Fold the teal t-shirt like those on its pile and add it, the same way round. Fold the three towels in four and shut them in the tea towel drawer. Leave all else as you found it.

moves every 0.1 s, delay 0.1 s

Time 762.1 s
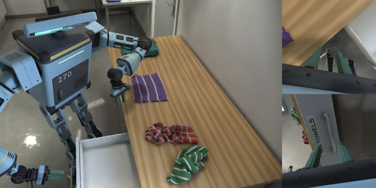C540 R393797426591538519463593492042e310710427 L470759528513599489433500426040e507690597

R499450509 L508496476
R503454511500499501500 L508496476
R508461515498498502500 L508497476
R516473521495495507500 L508498475501500501500
R523484526493493511500 L507499475501500502500
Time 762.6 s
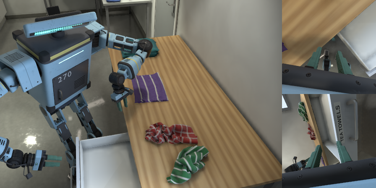C540 R395773433589542520460591489041e303687422 L474757515513599489433501426040e508689586

R522492523493494511500 L506499479
R517496519495495508500 L504500485500500501500
R514497516496496507500 L503500488501500501500
R514497515496496507500 L503500487501500501500
R519496519494495509500 L504499483
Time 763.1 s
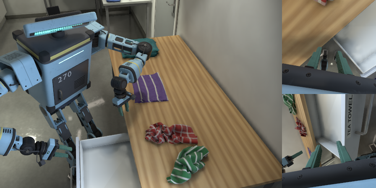C540 R405769443578559523446581476041e305686420 L476757505510599492433500426040e507689578

R525495526492494512500 L506500479501500501500
R528495531492492514500 L507500475501500502500
R529494532491492515500e539531492 L507500474501500502500
R529493532491492515500 L507499473501500502500
R529493531490492515500 L507500473502499502500
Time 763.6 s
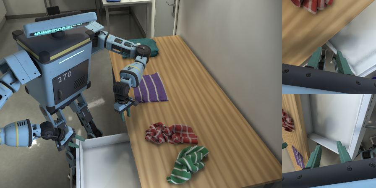C540 R420766458558578522433562458041e318697416 L479757493507600494433500426040e505689568

R529493531490492515500 L507500474502499502500
R529492531491492515500 L507500474501500502500
R529492531491492515500e580517510 L507499473501500502500
R528493531490492515500e581509515 L507500473
R528492531490492515500 L507500473501500501500
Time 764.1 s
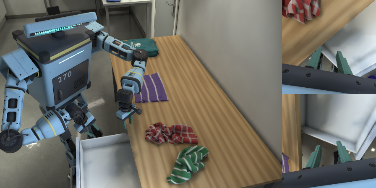C540 R436762475531594515428533439041e355712416 L482757478503600497434500425040e500689555

R528492531491492515500 L507500474501500502500
R529491531491492515500 L507499474501500502500
R529491531491492515500 L507500473501500502500
R521493523493494511500 L505500480
R510496511 L502500491
